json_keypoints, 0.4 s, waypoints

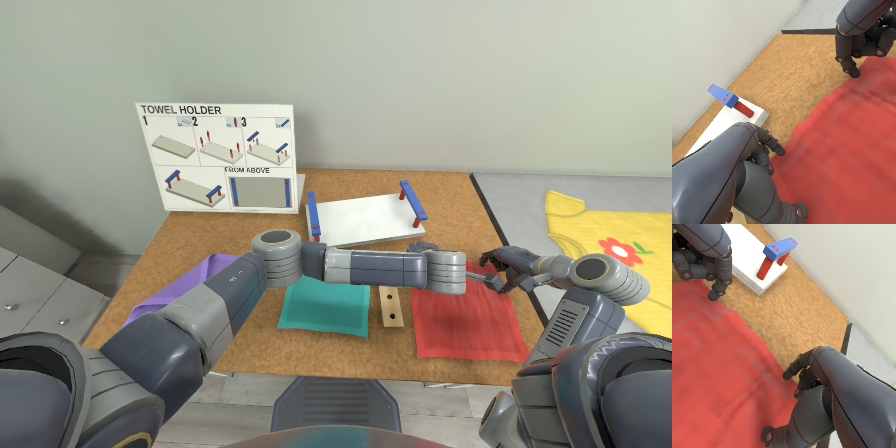R 372 -419 816, -2 -1 -100, 99 16 -2, 43, tips 15 7 124, 15 86 125, 6 44 74, -10 40 66, -21 39 60. L 384 -234 816, -1 0 -100, -96 29 1, 43, tips 15 -7 125, 15 -86 126, 6 -43 74, -10 -40 66, -21 -39 60. Base. Head 0 52. Camera 108 -2 1375, 62 0 -79, 0 -100 0
{"right": {"points": [374.3, -418.4, 936.0, 340.7, -424.4, 816.8, 402.4, -414.2, 815.3], "thumb": [15.2, 7.2, 124.5], "index": [15.5, 86.0, 125.3], "middle": [6.2, 43.5, 74.0], "ring": [-9.9, 40.0, 66.0], "little": [-21.4, 39.2, 59.6]}, "left": {"points": [385.4, -233.4, 936.0, 353.4, -224.3, 816.4, 413.8, -242.8, 815.6], "thumb": [15.1, -6.7, 124.8], "index": [15.2, -86.4, 125.6], "middle": [6.0, -43.4, 74.2], "ring": [-9.7, -40.5, 66.3], "little": [-21.4, -38.7, 59.7]}, "base": [0.0, 0.0, 0.000], "head": [0.001, 0.901]}

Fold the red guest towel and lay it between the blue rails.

{"right": {"points": [374.7, -418.4, 935.1, 341.2, -424.5, 815.9, 401.9, -414.5, 814.3], "thumb": [15.2, 9.1, 124.5], "index": [14.6, 84.2, 125.3], "middle": [6.3, 43.3, 73.2], "ring": [-10.3, 39.9, 65.9], "little": [-21.0, 39.2, 58.9]}, "left": {"points": [385.7, -233.4, 934.7, 362.9, -226.7, 815.1, 404.7, -239.5, 814.4], "thumb": [15.6, -22.6, 123.8], "index": [15.9, -69.7, 124.5], "middle": [6.0, -43.4, 71.2], "ring": [-9.7, -40.5, 63.3], "little": [-20.9, -39.2, 57.2]}, "base": [-0.2, -0.4, 0.000]}
